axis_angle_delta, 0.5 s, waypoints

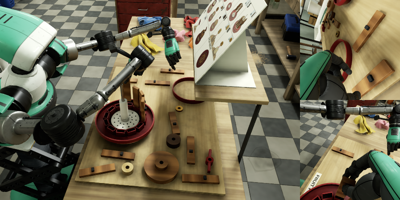R 467 76 205, -38 1 -92, 3 100 0, 7, tips 15 34 124, 24 55 126, 6 56 125, -10 43 56, -22 42 51. L 659 408 65, 38 -1 -93, 3 100 0, 25, tips 15 -19 124, 15 -75 126, 6 -44 74, -10 -40 66, -22 -39 59. Base. Camera 652 -749 826, -8 75 -66, 99 10 -1

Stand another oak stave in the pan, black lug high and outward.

right position: -0.1 -0.1 -0.9; rotation: -0.55 0.41 0.73 0.1; gripper: 0.0; thumb: 0.2 1.6 -0.5; index: -0.2 -0.9 -0.3; middle: 0.0 -0.7 -0.3; ring: 0.0 -0.1 0.0; little: 0.1 0.0 0.0
left position: 0.2 0.2 -1.6; rotation: 0.45 -0.89 -0.09 1.5; gripper: 2.5; thumb: 0.0 0.0 0.0; index: 0.0 0.0 0.0; middle: 0.0 0.0 0.0; ring: 0.0 -0.1 -0.1; little: 0.0 0.0 0.0
base: 0.0 0.0 0.0
